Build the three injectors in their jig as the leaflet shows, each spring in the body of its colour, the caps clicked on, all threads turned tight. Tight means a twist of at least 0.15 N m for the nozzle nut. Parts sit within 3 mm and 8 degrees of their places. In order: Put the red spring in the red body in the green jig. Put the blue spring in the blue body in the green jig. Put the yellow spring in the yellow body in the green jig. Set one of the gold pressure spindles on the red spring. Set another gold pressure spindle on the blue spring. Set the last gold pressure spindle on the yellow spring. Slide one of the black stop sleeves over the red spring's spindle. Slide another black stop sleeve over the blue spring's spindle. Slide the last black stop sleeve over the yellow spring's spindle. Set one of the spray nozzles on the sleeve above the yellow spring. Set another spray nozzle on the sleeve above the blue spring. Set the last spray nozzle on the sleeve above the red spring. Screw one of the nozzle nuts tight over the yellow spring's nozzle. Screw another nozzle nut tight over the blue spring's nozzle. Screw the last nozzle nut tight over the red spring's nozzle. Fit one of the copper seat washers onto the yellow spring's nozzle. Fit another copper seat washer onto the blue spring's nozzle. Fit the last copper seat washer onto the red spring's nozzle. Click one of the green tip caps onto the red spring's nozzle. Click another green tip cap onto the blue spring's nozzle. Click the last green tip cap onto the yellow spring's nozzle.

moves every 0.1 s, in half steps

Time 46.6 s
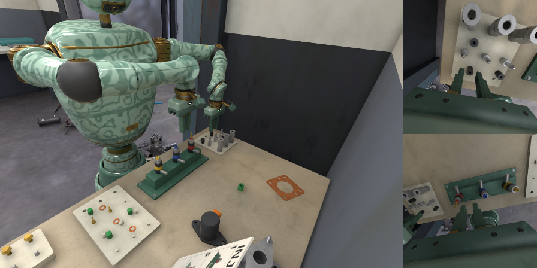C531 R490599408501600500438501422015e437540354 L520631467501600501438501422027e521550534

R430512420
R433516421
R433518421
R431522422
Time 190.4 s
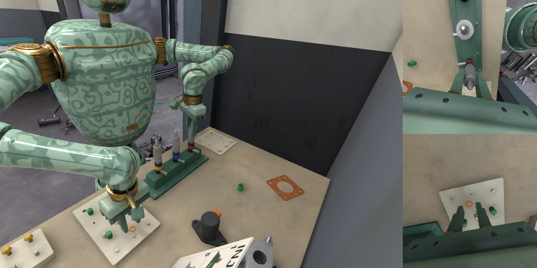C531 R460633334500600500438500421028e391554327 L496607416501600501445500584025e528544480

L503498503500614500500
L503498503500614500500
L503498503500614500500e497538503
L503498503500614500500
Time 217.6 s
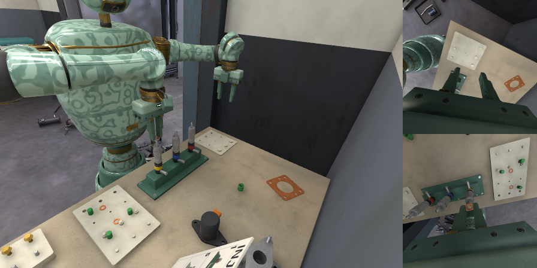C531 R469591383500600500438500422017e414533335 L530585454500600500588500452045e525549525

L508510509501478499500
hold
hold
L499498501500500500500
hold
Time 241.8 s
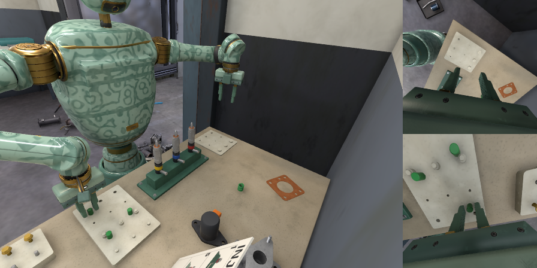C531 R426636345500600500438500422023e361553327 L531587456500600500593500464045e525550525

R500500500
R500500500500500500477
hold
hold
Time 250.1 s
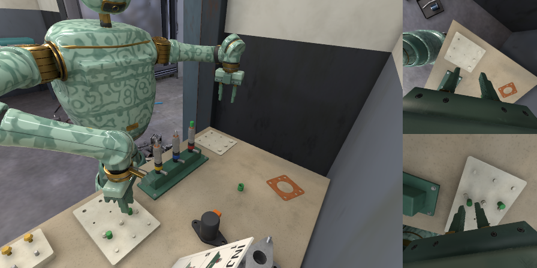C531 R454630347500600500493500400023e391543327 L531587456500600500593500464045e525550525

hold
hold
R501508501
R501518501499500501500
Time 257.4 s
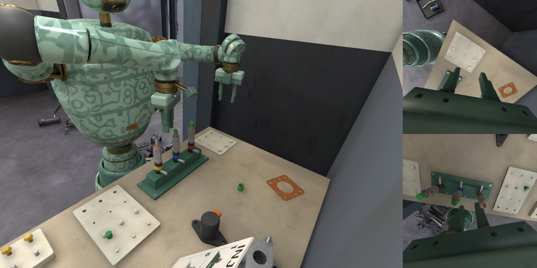C531 R477587388500600500475500403023e422519345 L531587456500600500593500464045e525550525

R453510407500504500500
R454518408
R456524410500502500500
R456528410499504501500
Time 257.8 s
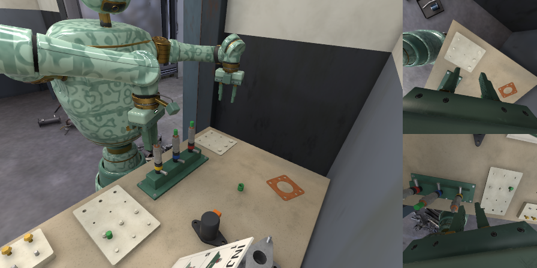C531 R467592368501600500473500404023e406521335 L531587456500600500593500464045e525550526

R454532411499504501500
R456536413500504500500
R458540415500504500500
R460546417
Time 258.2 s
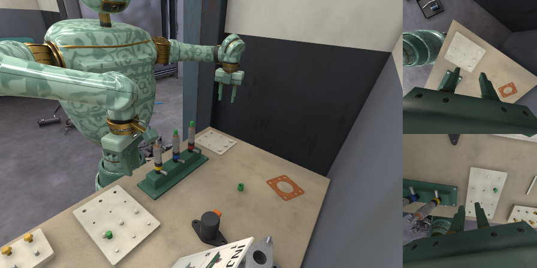C531 R459600349501600500470500405023e392526329 L531587456500600500593500464045e525550526

R460554420499504501500
R462560425
R466566433497504500500
R469574438e480526494
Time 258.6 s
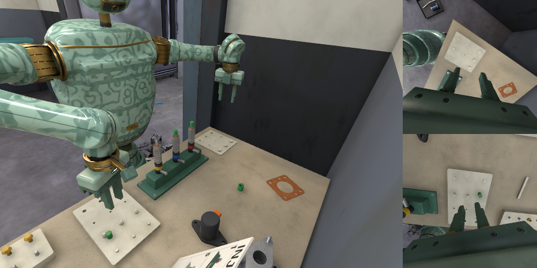C531 R451613334500600500468500405023e383533326 L531587456500600500593500464045e525550526

R477580453500504500500e496528496
R484582466e503530497
R489564483499504499500e506532497
R494542494e504522499
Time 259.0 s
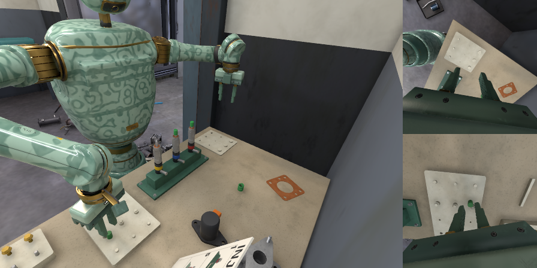C531 R448629327500600500466500406023e383539326 L531587456500600500593500464045e525550526

R499520499
hold
R499500501
hold
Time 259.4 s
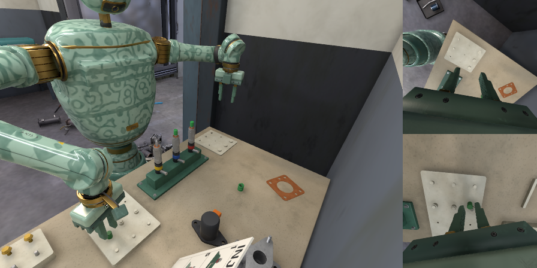C531 R448630327501600499465500406023e383541326 L531587456500600500593500464045e525550525

hold
hold
R501506501
R501516501501500501500
R500520500
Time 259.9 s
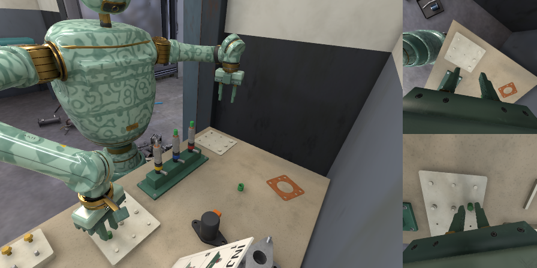C531 R448633327500600500465500406023e384542326 L531587456500600500593500464045e525550525

R499520501
R499516501
R499510501
R500504500
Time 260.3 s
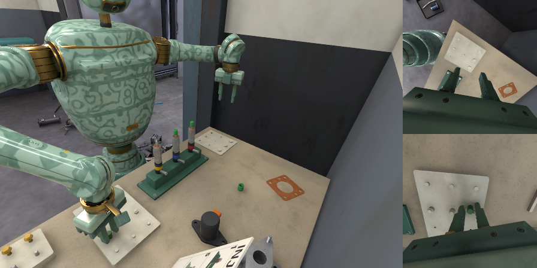C531 R448636327500600500465500406023e385543326 L531587456500600500593500464045e525550525

hold
hold
R499500501500500500477
hold
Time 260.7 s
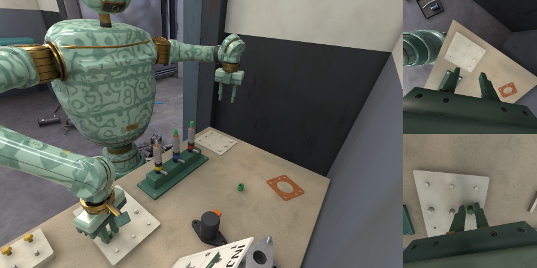C531 R448636327500600500465500406022e385544326 L531587456500600500593500464045e525550525

hold
hold
R500496500
R500478500
R500456503
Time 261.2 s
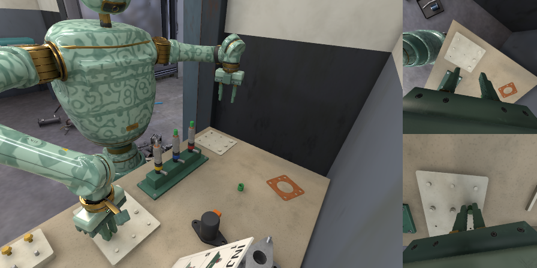C531 R448633327500600500465500406013e385543326 L531587456500600500593500464045e525550525

R507438519
R516430537
R524426554
R528428564
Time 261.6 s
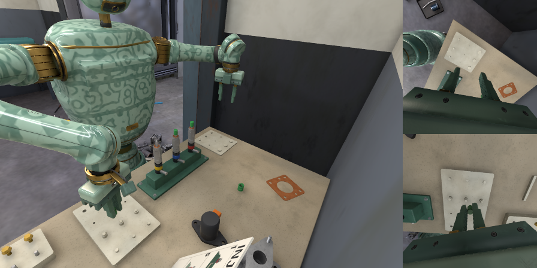C531 R452618336500600500465500406013e385536326 L531587456500600500593500464045e525550525

R529430569
R529432571
R531436573
R532436574
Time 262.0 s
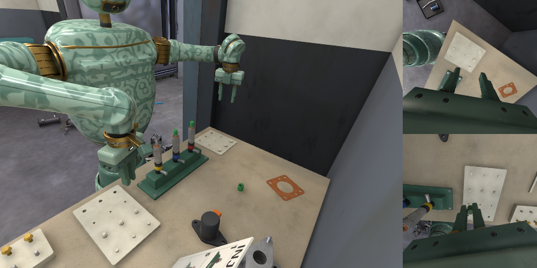C531 R458604351500600500465500406013e391528328 L531587456500600500593500464045e525550525

R532438577
R532442577
R533444579
R535448580
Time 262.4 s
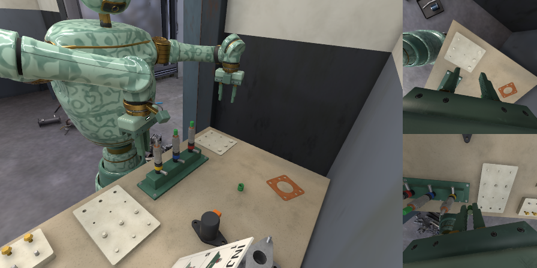C531 R465592368500600500465500406013e401521333 L531587456500600500593500464045e525550525

R535458580
R532472574
R523494553
R511512529
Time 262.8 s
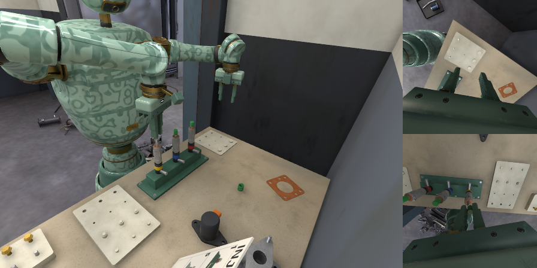C531 R471588381500600500465500406013e412518339 L531587456500600500593500464045e525550525

R503512511
R500504503
hold
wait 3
R497500500
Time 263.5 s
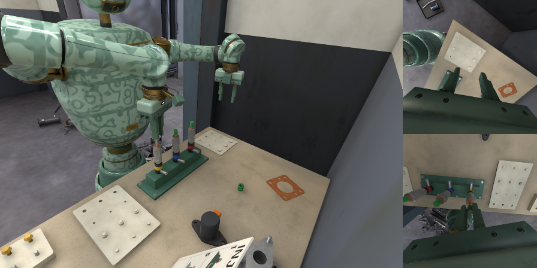C531 R471589382500600500465500406013e414519340 L531587456500600500593500464045e525550525

hold
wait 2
R500504500
R500508500500502500500
R500512500
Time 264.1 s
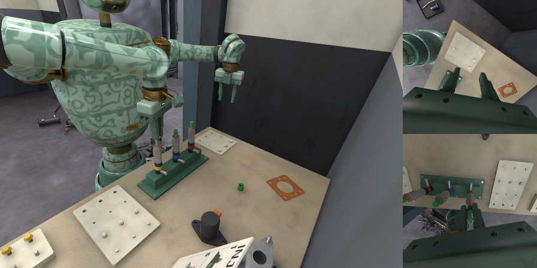C531 R471590382500600500465500406013e414519340 L531587456500600500593500464045e525550525

R497514500
R497516500
R500516500
R500512500
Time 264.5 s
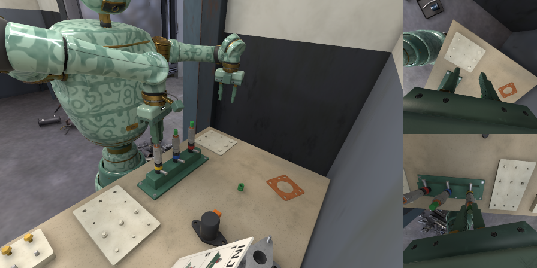C531 R471593382500600500465500406013e414521339 L531587456500600500593500464045e525550525

R499510501
R499510501
R500514500
R500518500
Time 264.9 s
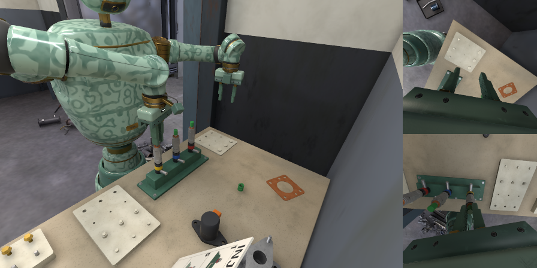C531 R471595382500600500465500406013e415522339 L531586456500600500593500464045e525550525

R499522499
hold
hold
R500510500
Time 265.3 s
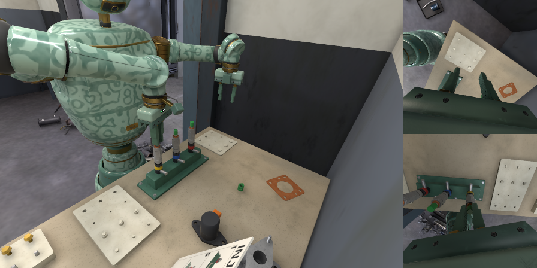C531 R471595382500600500465500407013e415522339 L531587457500600500593500464045e525550525

R500500500
R500498500
hold
hold
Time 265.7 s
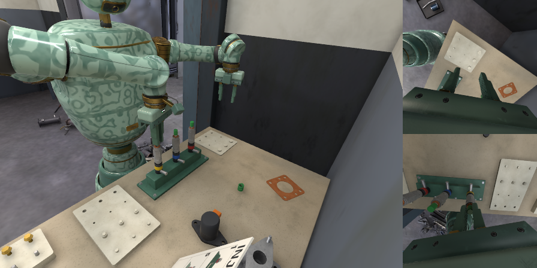C531 R471595382500600500465500406013e415522339 L531587456500600500593500464045e525550525

hold
R500498500500500500510
hold
hold
hold
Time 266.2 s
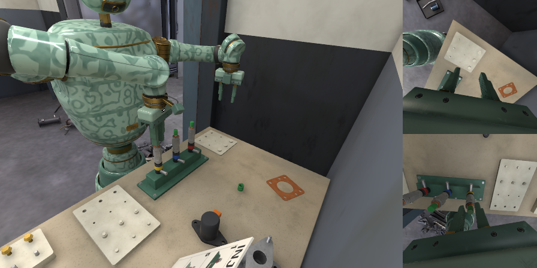C531 R471595382500600500465500406023e415522339 L531587456500600500593500464045e525550525

R499496501
R499478501
R497458497
R485454481
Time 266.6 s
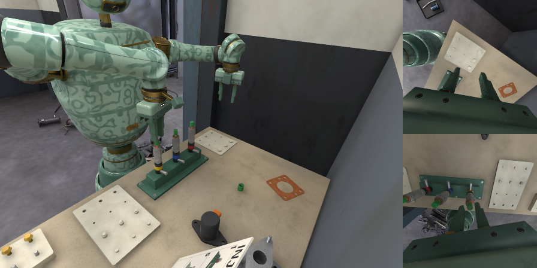C531 R471589381500600500465500406023e414519339 L531587456500600500593500464045e525550525

R470460460500500500522
R455472438
R444480426e421486475
R442490425
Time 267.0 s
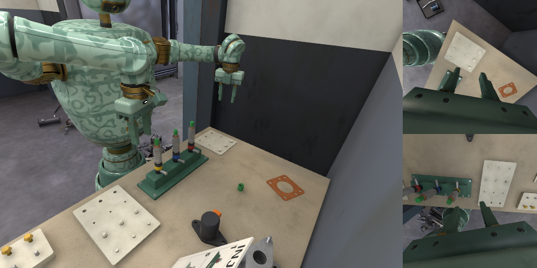C531 R461584368500600500465500406045e400516335 L531587456500600500593500464045e525550525

R447498429
R462508448
R477514470
R492510488
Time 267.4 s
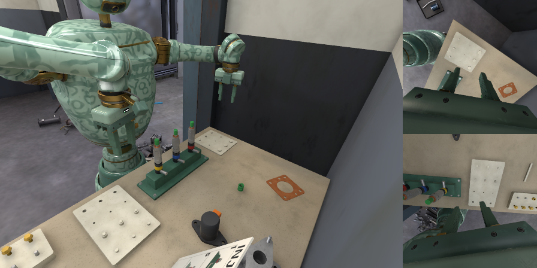C531 R454586358500600500465500406045e388517331 L531587456500600500593500464045e525550525

hold
hold
hold
hold
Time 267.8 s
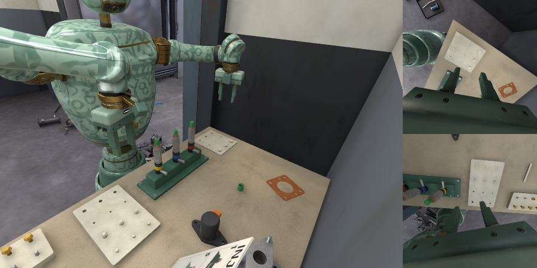C531 R454586358500600500465500406045e388518331 L531587456500600500593500464045e525550525

hold
hold
hold
hold
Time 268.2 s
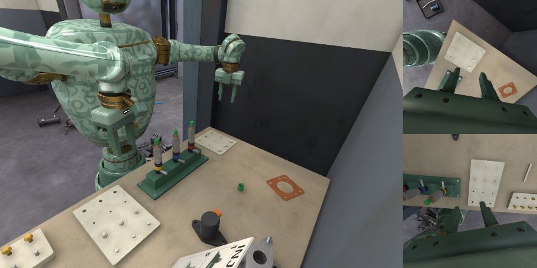C531 R454586358500600500465500406045e388518331 L531587456500600500593500464045e525550525

done
